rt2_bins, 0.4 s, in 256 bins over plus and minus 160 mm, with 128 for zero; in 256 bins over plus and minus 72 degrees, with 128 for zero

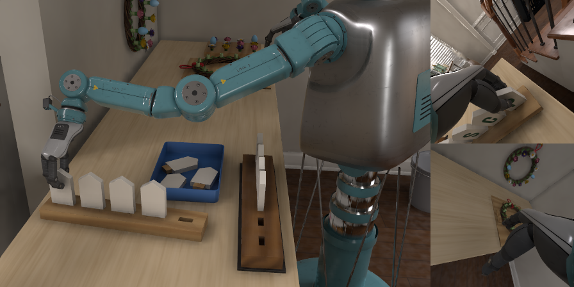R 479 -197 203, 0 0 -100, 100 0 0, 96, tips 15 -12 123, 21 106 124, 4 106 125. L 377 755 92, 0 0 -100, 55 -84 0, 11, tips 15 -31 125, 24 -57 126, 7 -58 125. Base. Camera -519 1171 658, 62 -65 -45, -71 -70 2

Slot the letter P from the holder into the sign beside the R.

0 128 128 128 128 128 128 0 128 128 128 128 128 128 128 128 128 128 128 147 128 128 128 255 132 101 112 125 142 121 126 141 120 128 128 128
